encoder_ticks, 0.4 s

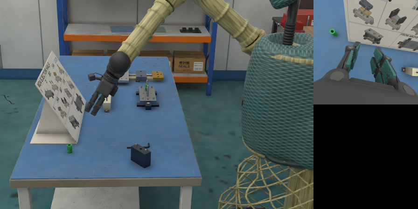R joints 132 -4 44 92 -73 -42 -102, 817 180 135, 49 4 -87, 9 -100 1, 40. Torso joints 518. Base. Camera 320 1801 922, 13 -90 -42, -99 -16 3
3553,2005,2545,3093,1219,1575,888,40,518,0,0,2048

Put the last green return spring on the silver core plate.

3458,1969,2621,2949,1241,1563,671,40,517,0,0,2048
